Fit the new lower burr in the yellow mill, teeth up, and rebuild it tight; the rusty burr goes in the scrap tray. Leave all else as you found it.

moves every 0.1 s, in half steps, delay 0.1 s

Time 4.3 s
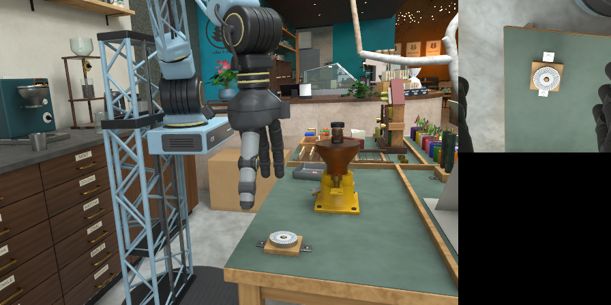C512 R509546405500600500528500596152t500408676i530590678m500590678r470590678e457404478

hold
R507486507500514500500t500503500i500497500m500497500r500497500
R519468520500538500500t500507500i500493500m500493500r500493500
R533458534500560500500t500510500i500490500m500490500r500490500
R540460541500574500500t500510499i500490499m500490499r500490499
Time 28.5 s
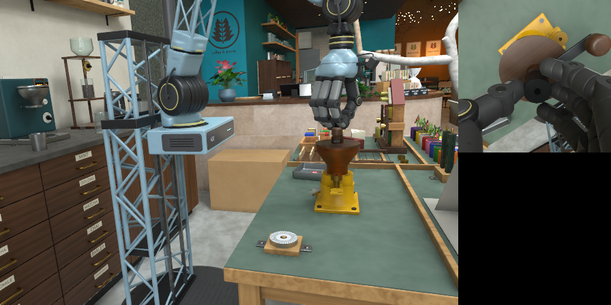C512 R567527466497600497424495435027t500477675i530514675m500527679r470514675e491391520

R496498499500412500500e481498491
R496498499500414500500
R498498498502416500500t500515495
R498500498502416500500t500514495i500501500m500484496r500501500
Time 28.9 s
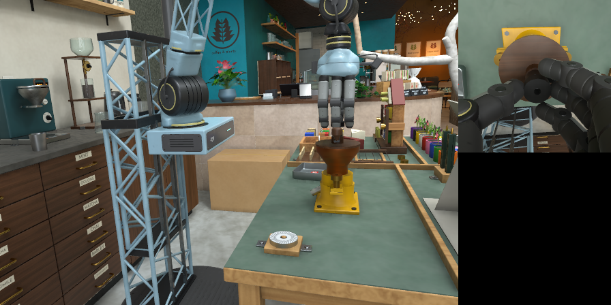C512 R567527466498600496477495403027t500477675i530512675m500527679r470513675e488391519

R498498498500416500500t500513496
R498498498500418498500t500511497i500502501m500485497r500502501
R500500498502418500500m500485496
R500500498502418500500t500509497i500502501m500488497r500502501
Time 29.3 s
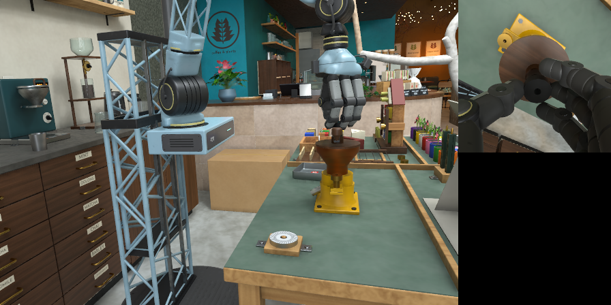C512 R566527466501600496537496407027t500476676i530514676m500527679r470514676e485390518

R500500498500418500500t500509497i500502501r500502501
R500500500500418500500t500507498i500503501m500490498r500503501
R500500500500416500500t500506498e487502482
R502500500500416500500t500505498i500502500
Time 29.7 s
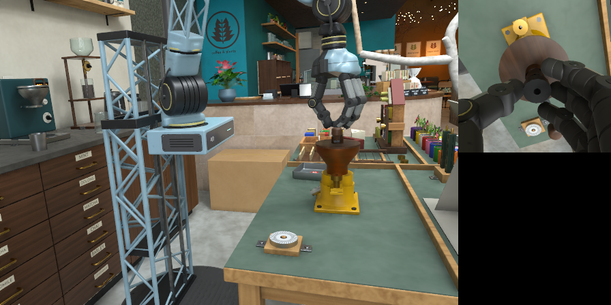C512 R566527466504600497584496446028t500476676i530516677m500527679r470517677e483390515

R500500500500418500500i500502500m500491497r500502500
R502500500500418502500m500489497
R500500500502416502500t500509497i500499500m500488497r500499500
R500500500502414500500t500513495i500497499m500487496r500497499
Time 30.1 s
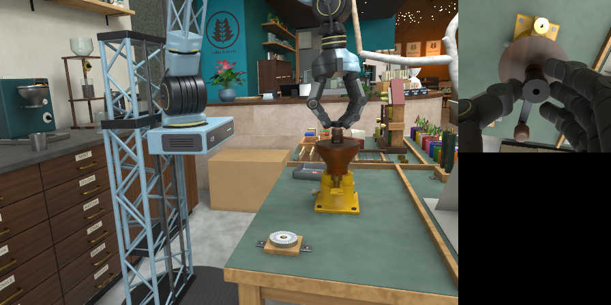C512 R566527465504600499600496496028t500475676i530518677m500526679r470518677e481391513

R500500502500414500500t500515495i500496499m500485496r500496499
R500500502500414500500m500486496
R502500502500414500500m500485496e490508471
R502500502500414500500t500513496m500486496
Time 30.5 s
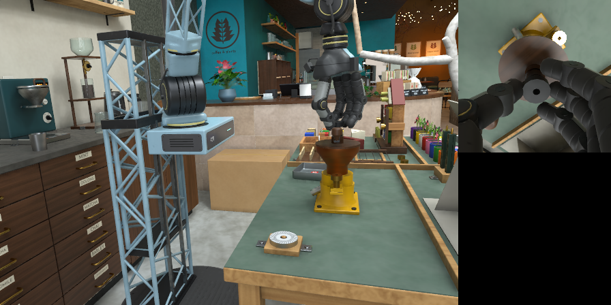C512 R566527465504600503578496562027t500476676i530514676m500526679r470514676e479392507

R500500502500412500500t500511496i500501500m500488496r500501500
R501500504500412502500t500510497m500488497
R501500504500414502500t500509497m500489497
R501500504500414500500i500501501m500488497r500501501
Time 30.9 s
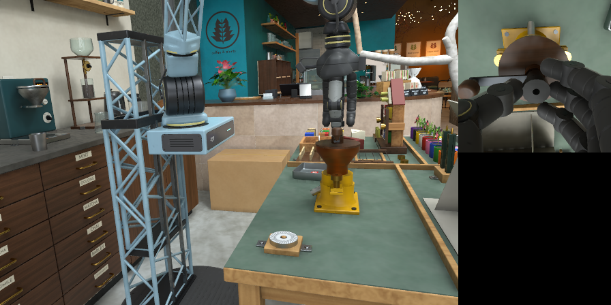C512 R567527465501600504525496597028t500475676i530515676m500526679r470515676e477394501

R501500504500412500500e487512465
R501502504500412500500
R500502502500430502500
R498500502500464502500
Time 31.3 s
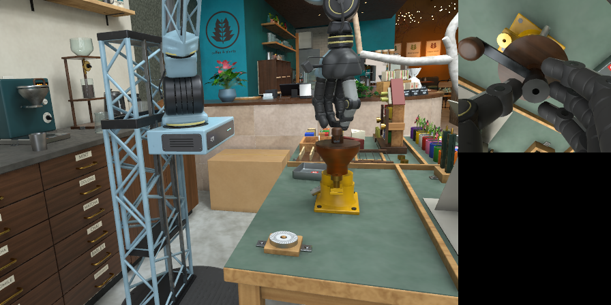C512 R567527465499600504470496595028t500475676i530516677m500526679r470516677e475396496

R498502502500490500500m500489497r500501500
R498500502t500509497i500501500m500490497
hold
Rt500505499m500494499
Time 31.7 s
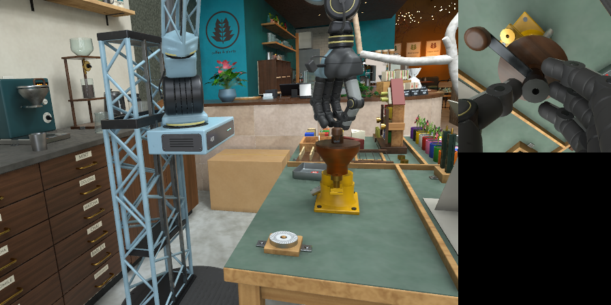C512 R567527465499600504461496592028t500474676i530516677m500526679r470517677e475396494

Rt500501500i500499500m500499500r500499500
R498502502500504500500t500499500i500499500m500501500r500499500
R498502502500506500500i500501500r500501500
R498502500500514500500t500499500i500502500m500501500r500502500
R500500500500530500500m500502500
